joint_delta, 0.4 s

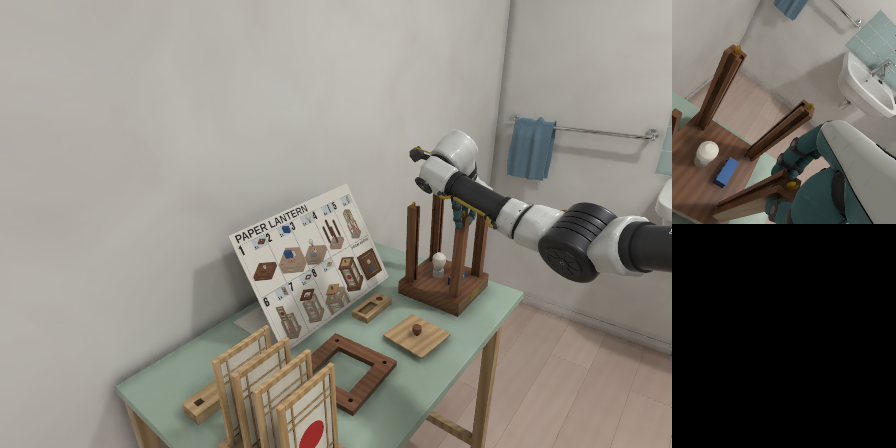R joints 50 44 45 -8 -93 76, 415 -724 253, 2 1 -100, -35 -94 -1, 18, tips 15 29 124, 23 62 125, 6 62 126, -10 43 56, -22 41 51. Torso joints 420. Base. Camera 335 288 714, 34 -84 -43, -93 -35 -4

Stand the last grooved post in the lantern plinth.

R515486468475515501485t502528490i498485495m499487494r500499500l501499501 B500500500
